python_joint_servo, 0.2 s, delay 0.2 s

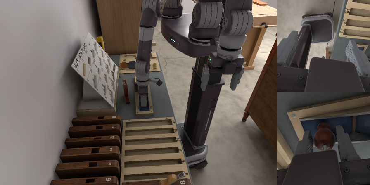R joints -50 65 30 64 -1 21 63, 335 140 51, 0 -1 -100, -21 -98 1, 46. L joints 75 5 23 127 1 25 -1, 131 444 322, 0 -1 -100, 96 -28 1, 94. Torso joints 932. Base. Camera 519 883 716, -16 -77 -62, -97 24 -5
right.servo_j([-0.876, 1.137, 0.532, 1.109, -0.021, 0.365, 1.104])
right.gripper.move(0.046)
left.servo_j([1.304, 0.096, 0.409, 2.214, 0.013, 0.432, -0.026])
left.gripper.move(0.094)
torso.move(0.932)
base.move(0.000, 0.000, 0.000)

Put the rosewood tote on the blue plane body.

right.servo_j([-0.876, 1.046, 0.544, 1.175, -0.021, 0.378, 1.103])
